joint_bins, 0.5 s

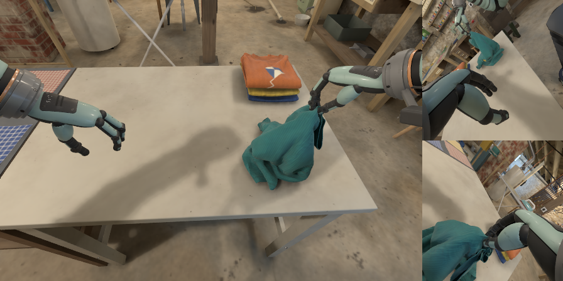R joints 50 56 7 127 111 -117 56, 497 -233 186, 15 10 -98, 82 54 18, 0, tips 14 36 105, 18 48 105, 5 44 106. L joints 96 92 -66 125 137 -65 -4, 439 178 159, 0 1 -100, -26 97 1, 40, tips 13 -13 104, 18 -66 105, 4 -66 105. Torso joints 140. Base. Head -3 35. Camera 219 -5 441, 63 -4 -78, -5 -100 1

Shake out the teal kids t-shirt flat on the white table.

168 132 122 114 143 132 130 0 128 128 128 128 128 128 128 128 128 127 128 128 128 127 128 128 127 128 128 128 128 128 128 128 128 128 129 128 128 128 128 128
